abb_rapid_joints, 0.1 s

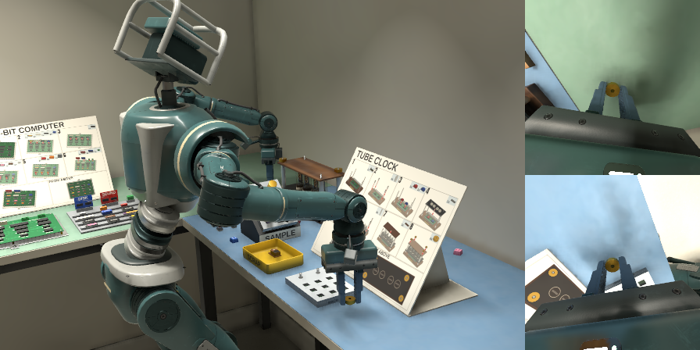R joints 82 116 -99 124 -96 75 -62, 220 -492 839, 0 1 -100, -94 34 0, 23. L joints 98 56 -117 80 98 -72 -12, 509 394 832, -1 1 -100, 54 84 0, 23. Torso joints 339. Base. Camera -531 -1579 1512, 44 85 -28, 88 -47 -5
T_ROB_R: MoveAbsJ [82.3,116.2,-99.1,124.2,-95.9,74.8,-61.8], vmax, fine, tool0;
T_ROB_R: g_MoveTo 23.4;
T_ROB_L: MoveAbsJ [98.2,56.2,-116.7,79.5,98.3,-71.9,-11.5], vmax, fine, tool0;
T_ROB_L: g_MoveTo 23.4;
Set_torso [339.5];
Set_base [0.0,0.0,0.0];

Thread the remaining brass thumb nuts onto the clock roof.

T_ROB_R: MoveAbsJ [82.9,112.9,-92.4,129.2,-93.2,81.2,-64.7], vmax, fine, tool0;
T_ROB_R: g_MoveTo 14.2;
T_ROB_L: MoveAbsJ [100.2,55.6,-115.7,80.9,98.6,-74.4,2.5], vmax, fine, tool0;
T_ROB_L: g_MoveTo 13.8;
Set_base [0.1,0.1,0.0];
